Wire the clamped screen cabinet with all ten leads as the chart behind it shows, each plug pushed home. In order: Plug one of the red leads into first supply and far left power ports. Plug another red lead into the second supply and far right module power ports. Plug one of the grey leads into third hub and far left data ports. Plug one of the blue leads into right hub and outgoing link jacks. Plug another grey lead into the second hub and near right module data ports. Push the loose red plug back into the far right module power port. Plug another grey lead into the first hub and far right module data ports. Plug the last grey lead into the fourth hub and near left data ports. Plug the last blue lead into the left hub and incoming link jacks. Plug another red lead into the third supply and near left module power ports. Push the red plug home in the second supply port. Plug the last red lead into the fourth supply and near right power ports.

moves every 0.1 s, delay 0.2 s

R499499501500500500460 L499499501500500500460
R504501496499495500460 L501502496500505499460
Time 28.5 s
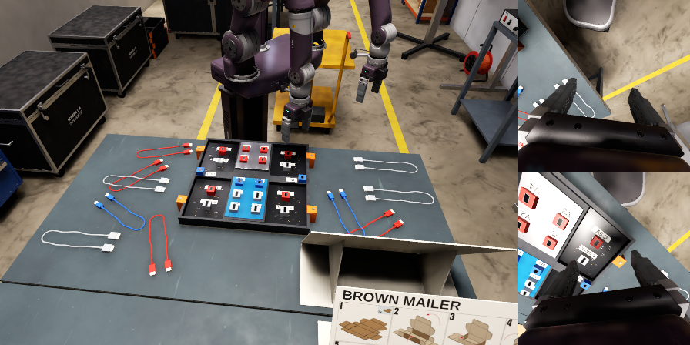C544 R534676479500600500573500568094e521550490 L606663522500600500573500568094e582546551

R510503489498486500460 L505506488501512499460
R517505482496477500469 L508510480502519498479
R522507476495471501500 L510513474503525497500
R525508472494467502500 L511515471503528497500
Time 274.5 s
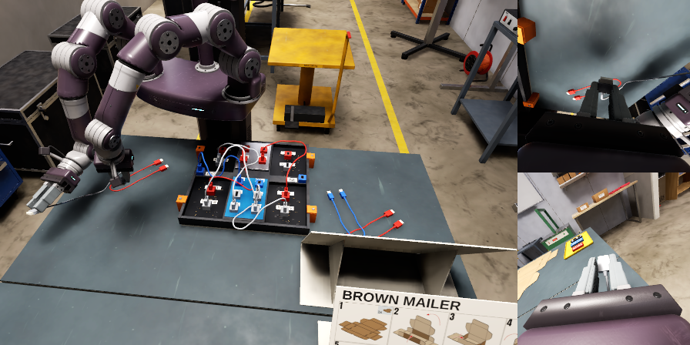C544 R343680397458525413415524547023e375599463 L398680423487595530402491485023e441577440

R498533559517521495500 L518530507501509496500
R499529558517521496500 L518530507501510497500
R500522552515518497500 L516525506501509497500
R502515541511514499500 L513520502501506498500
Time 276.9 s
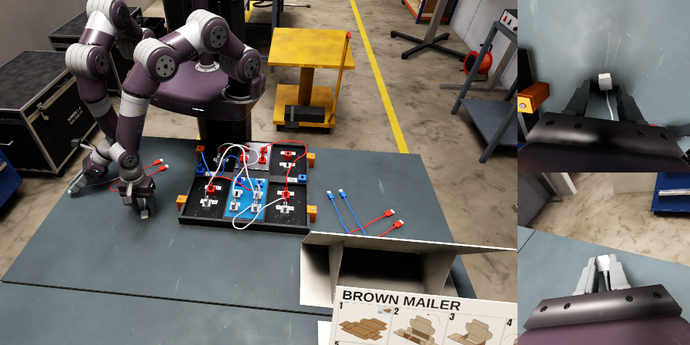C544 R342702437431558456457515589023e383599461 L410705415500600494400500507050e438587443

R501500501500500500500 L500497500489500501500
R501499501 L501498500489500501500
R500498501 L501497500488500501500
L501497500488500501500
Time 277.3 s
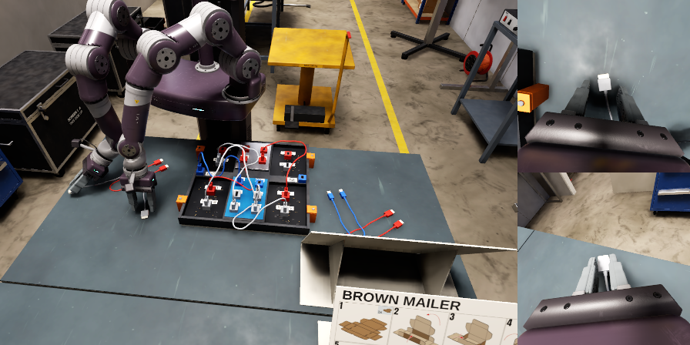C544 R342702437431558457457515589023e383600461 L409704415498597477400500508050e439587450

R499498500 L501498500487500501500
R499498499500499501500 L501498500485499501500
R499498499501498501500 L501498500483499501500e508515523
R500498499501498501500 L500497500481500501500
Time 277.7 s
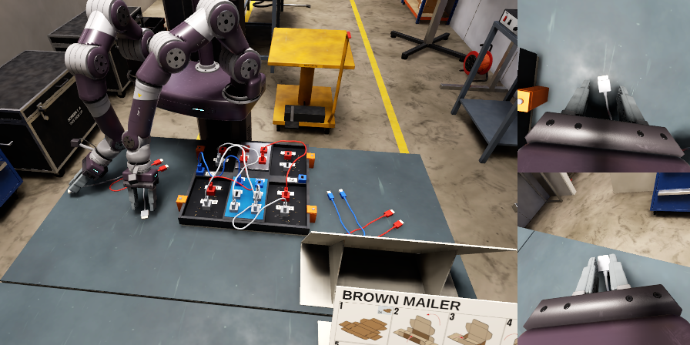C544 R341702437431558457457515589023e382599462 L409703415497591459400500508050e444592459

R500498499502498502500 L500497501478500502500e500517521
R500498499504497503500e501500498 L500496501476500503500e494517518
R500498499504496503500 L500497502479500502500
R500498499503497502500 L499497501485500502500e491513510
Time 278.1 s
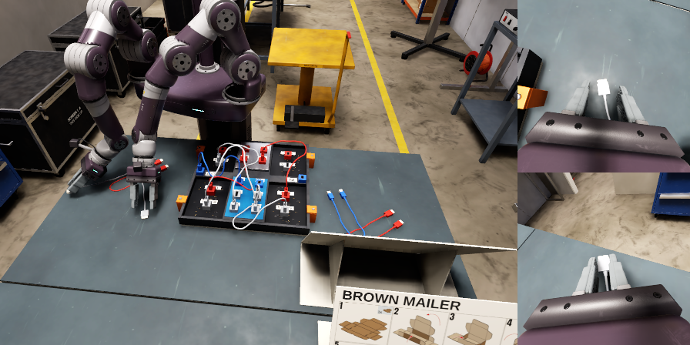C544 R341702436431557456453510588023e382599461 L410702415495575434400500508050e444599467

R501498500501498501500 L501499501492500501500
L501500501
hold
hold
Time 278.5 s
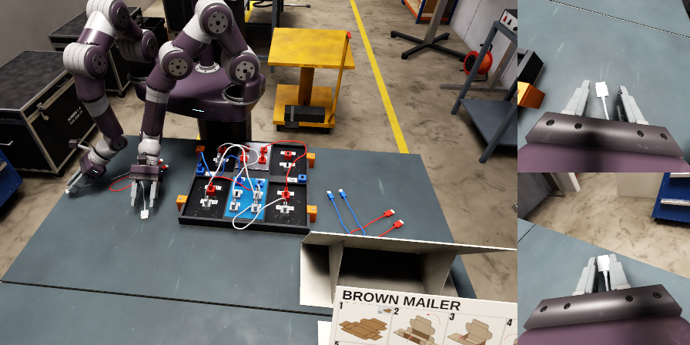C544 R341701436431557455450507586023e381599461 L409702416494564424400500508050e442602470

hold
L501500499500499500500
L502501497500498500500
L502502496500497500500
L502502496500496500500e491502496
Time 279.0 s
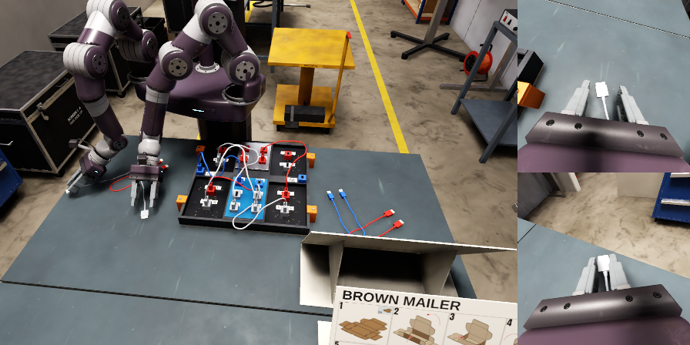C544 R341701436431557455450507586023e381599461 L409702415495564424400500507050e441603470

L501502496500496500500
L501503497500497500500
L501504499
R501499500 L501504500e495504498
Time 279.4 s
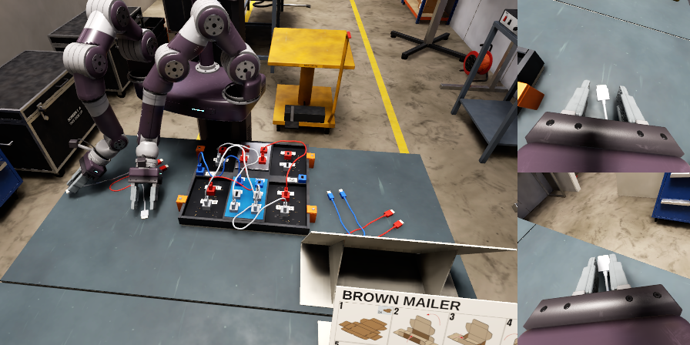C544 R341701436431557455450507586023e381599461 L409704413499565424400500501050e439604468

L500504500e493503497
L501504500e494503498
L501504501e496503499
L501503501
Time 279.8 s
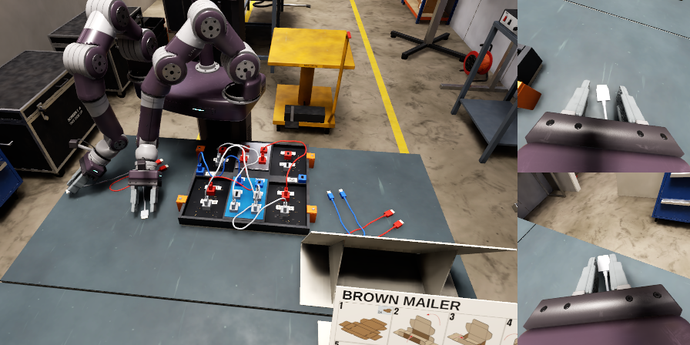C544 R341701436431557455450507586023e381599461 L409706413500564424400500501050e436605467

L501503501
L501503501
L501503500
L501499500
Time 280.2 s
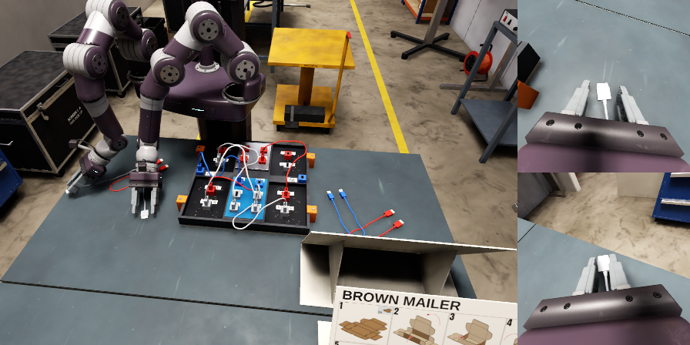C544 R341701436431557455450507586023e381599461 L409707413500564424400500501050e436606467

hold
hold
L501499501
hold
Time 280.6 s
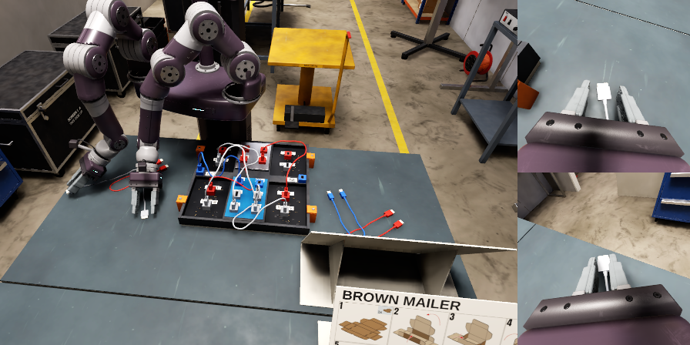C544 R341702436431557455450507586023e381599461 L409707413500565424400500501050e436606467

hold
L501499500499500500460
L501499500499500500460
L501499501500500500460
L500499501500500500477
